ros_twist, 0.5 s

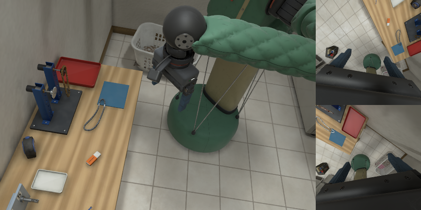R 666 -377 445, 0 0 -100, 0 -100 0, 110. L 837 307 467, 0 0 -100, 0 -100 0, 96. Camera 1206 612 1032, -45 -41 -79, -78 62 12

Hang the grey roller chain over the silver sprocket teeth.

right_twist: {linear: {x: 0.001, y: -0.002, z: -0.002}, angular: {x: 0.00, y: 0.00, z: 0.00}}
right_gripper: {position: 0.110}
left_twist: {linear: {x: 0.033, y: -0.138, z: -0.168}, angular: {x: -0.01, y: 0.00, z: 0.17}}
left_gripper: {position: 0.073}
